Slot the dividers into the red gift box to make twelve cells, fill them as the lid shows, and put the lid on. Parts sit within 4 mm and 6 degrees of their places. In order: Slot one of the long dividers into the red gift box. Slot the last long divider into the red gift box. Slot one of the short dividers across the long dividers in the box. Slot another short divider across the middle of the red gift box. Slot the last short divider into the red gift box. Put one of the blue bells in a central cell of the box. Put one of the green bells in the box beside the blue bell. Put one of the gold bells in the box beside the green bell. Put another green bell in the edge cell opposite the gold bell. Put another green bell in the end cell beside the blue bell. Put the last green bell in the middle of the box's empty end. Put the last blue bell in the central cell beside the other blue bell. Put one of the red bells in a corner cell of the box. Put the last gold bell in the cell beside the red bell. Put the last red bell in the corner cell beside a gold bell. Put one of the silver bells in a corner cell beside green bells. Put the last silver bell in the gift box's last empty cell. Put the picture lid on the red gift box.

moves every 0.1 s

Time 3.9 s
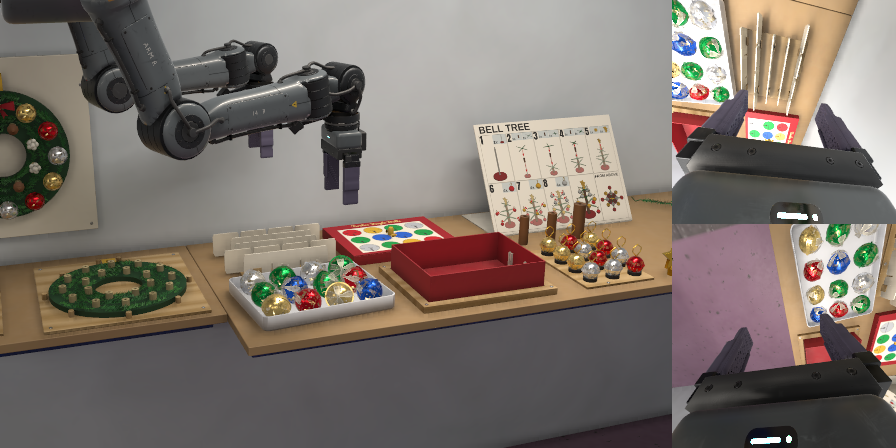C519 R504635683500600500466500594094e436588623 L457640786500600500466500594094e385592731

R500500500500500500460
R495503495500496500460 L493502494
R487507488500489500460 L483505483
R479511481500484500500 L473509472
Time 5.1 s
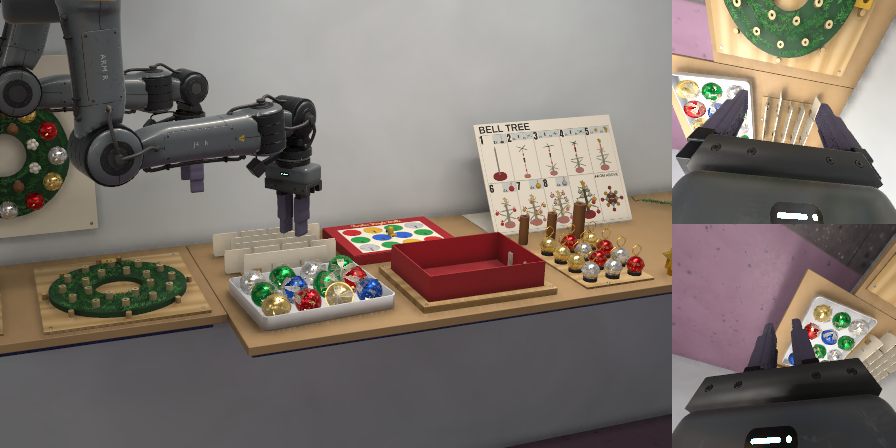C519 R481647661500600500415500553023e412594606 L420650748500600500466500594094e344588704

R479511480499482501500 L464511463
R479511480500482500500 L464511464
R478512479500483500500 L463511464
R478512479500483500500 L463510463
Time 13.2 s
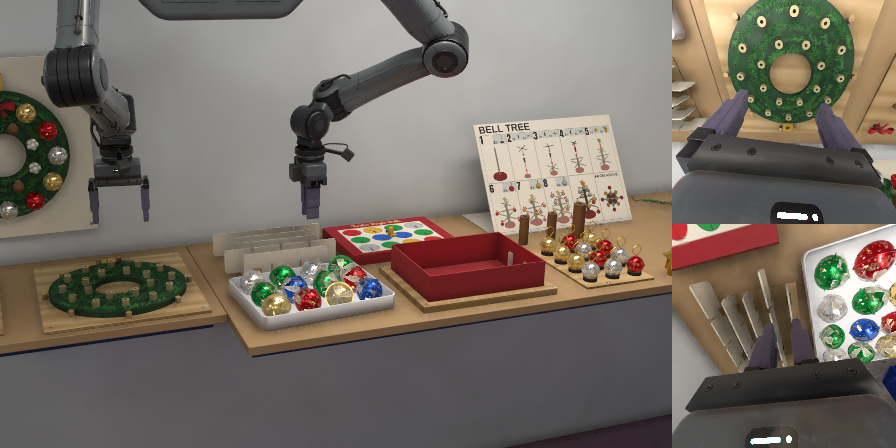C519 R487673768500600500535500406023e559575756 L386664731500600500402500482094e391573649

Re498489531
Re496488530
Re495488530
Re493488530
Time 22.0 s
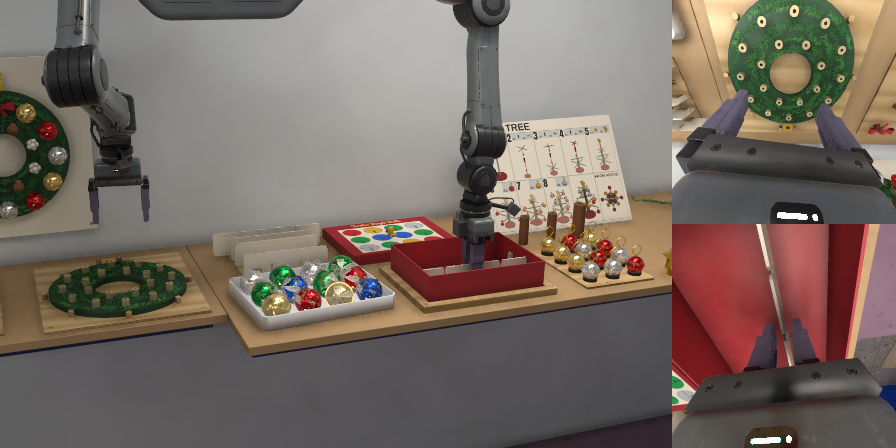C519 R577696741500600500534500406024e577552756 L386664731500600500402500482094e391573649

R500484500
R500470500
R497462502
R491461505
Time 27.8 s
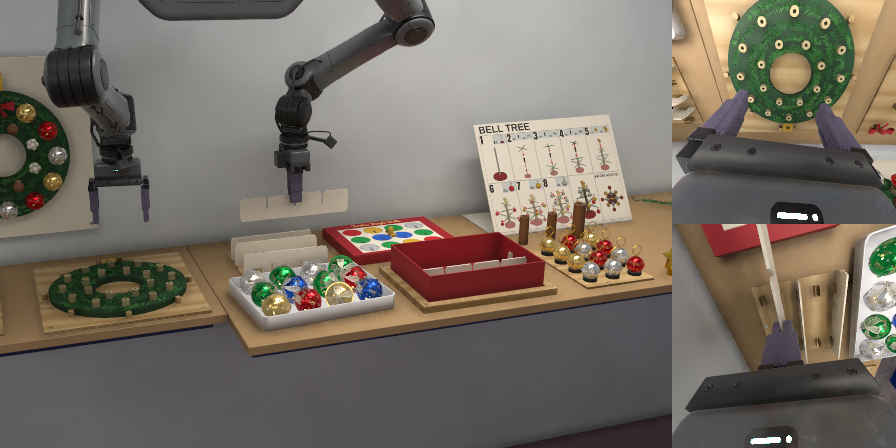C519 R479671790500600500535500406002e544563790 L386664731500600500402500482094e391573649

R550503482
R550503481
R550502481
R550502481e533477478
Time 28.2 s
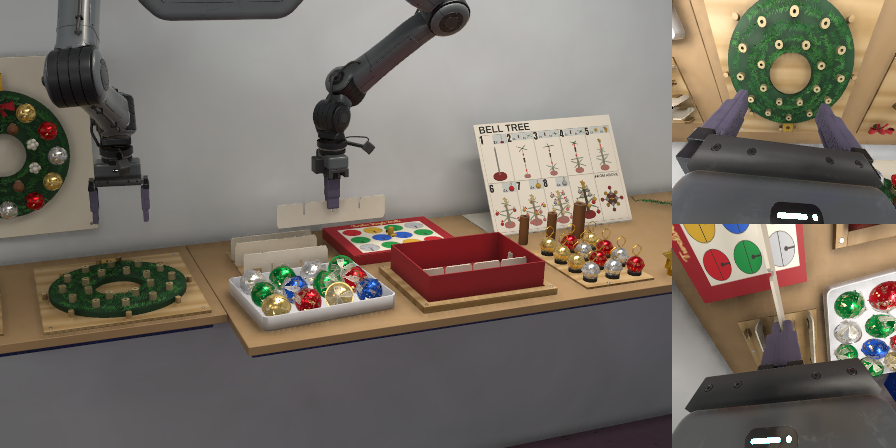C519 R501672782500600500535500406002e562556780 L386664731500600500402500482094e391573649

R550502482
R550502482
R550503481
R550503481
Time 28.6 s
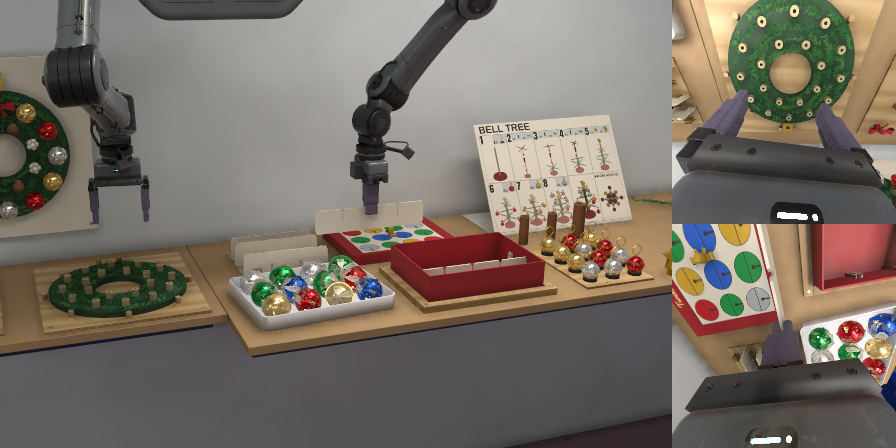C519 R524674774500600500535500406002e574546770 L386664731500600500402500482094e391573649

R550502482
R550502482
R549502482
R550502482
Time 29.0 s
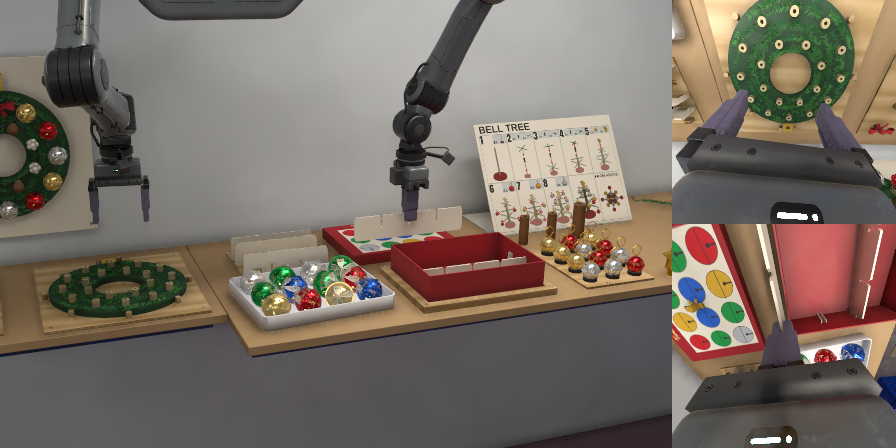C519 R546675766500600500535500406002e581537760 L386664731500600500402500482094e391573649

R550502482
R549502481
R542502484
R533502489
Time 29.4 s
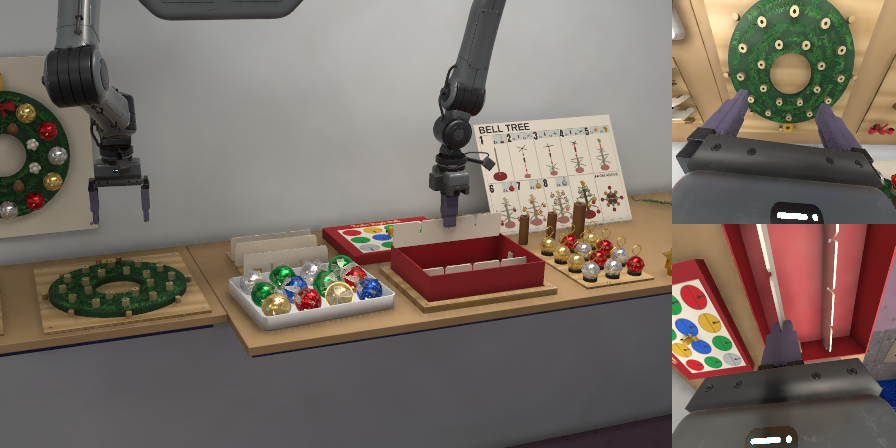C519 R567675759500600500535500406002e584532755 L386664731500600500402500482094e391573649

R518501494
R505500497
hold
R500500500
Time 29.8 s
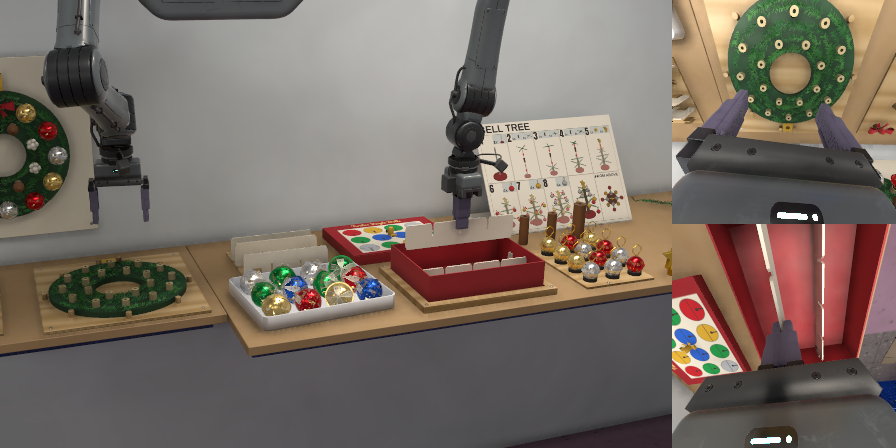C519 R572676757500600500535500406002e585531754 L386664731500600500402500482094e391573649

R500501500
R500510500
R499519500
R499523500e491522511
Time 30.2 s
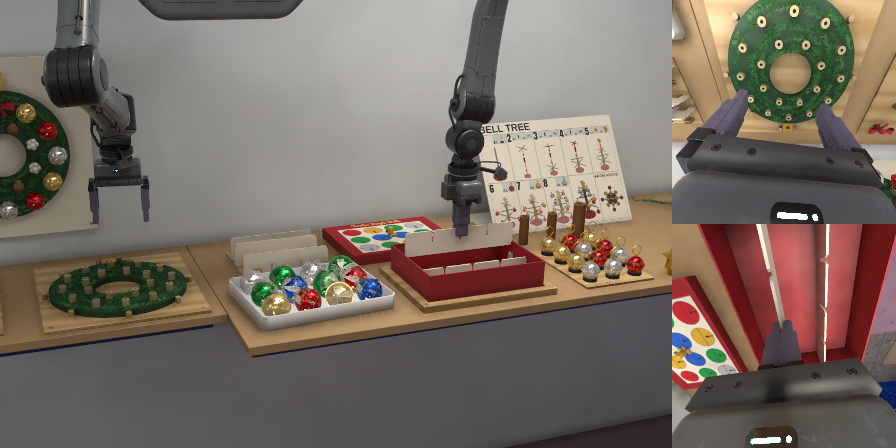C519 R572681757500600500535500406002e583535756 L386664731500600500402500482094e391573649

R500523500
R500524501
R500524499
R500522500
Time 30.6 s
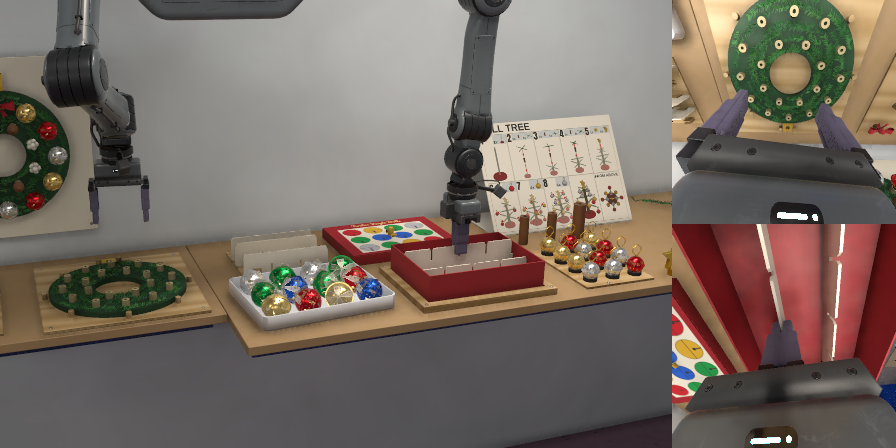C519 R572692757500600500535500406002e579545759 L386664731500600500402500482094e391572649

R500518501
R500511501
hold
hold
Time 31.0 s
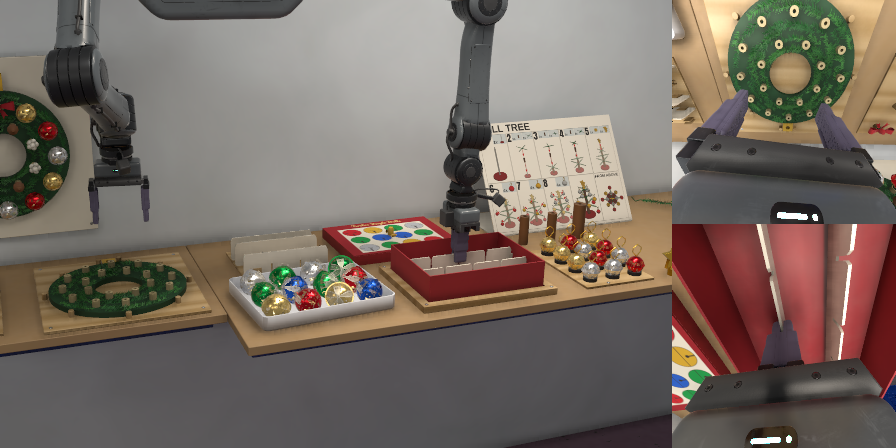C519 R572696757500600500534500406002e576550760 L386664731500600500402500482094e391572650

hold
hold
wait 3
R500500500500500500522
hold
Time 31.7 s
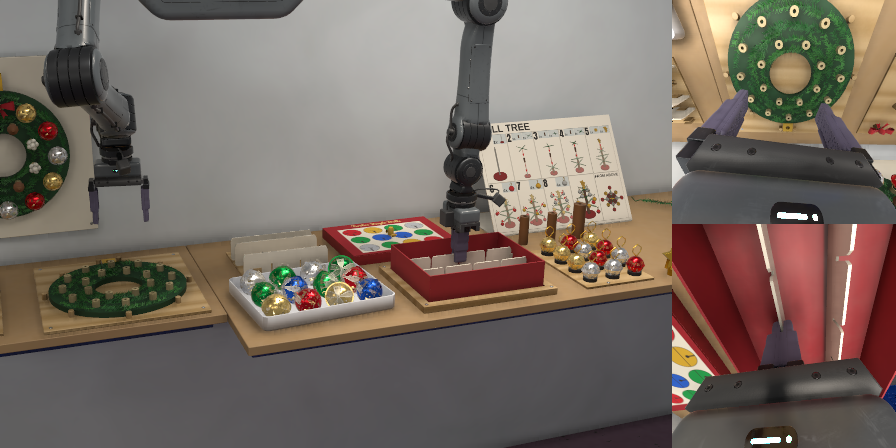C519 R572696757500600500534500406002e576550760 L386664731500600500402500482094e391572649

hold
hold
hold
hold
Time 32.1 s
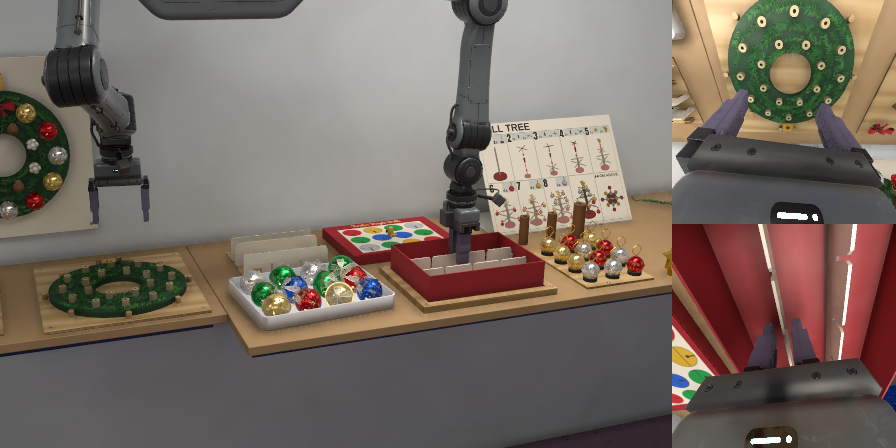C519 R572696757500600500534500406024e576550760 L386664731500600500402500482094e391572649

R500499500
R500486500
R500471500
R497461500
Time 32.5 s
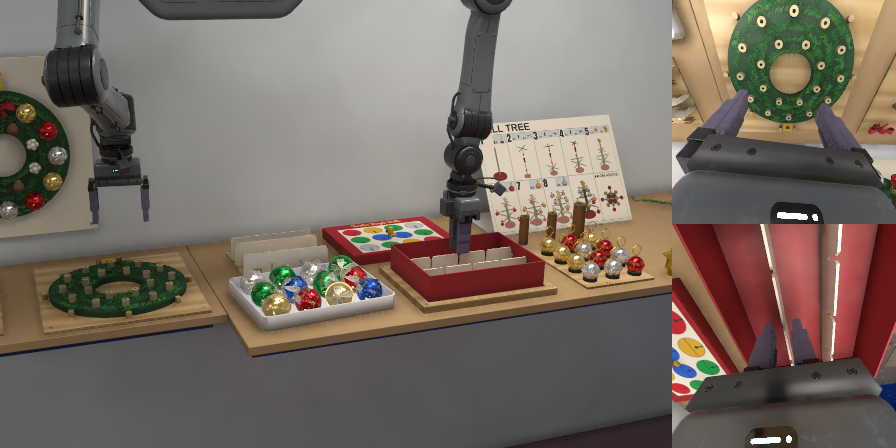C519 R572687757501600500534500406024e579544759 L386664732500600500402500482094e391572650

R489460500
R475471501
R462484501
R451494501
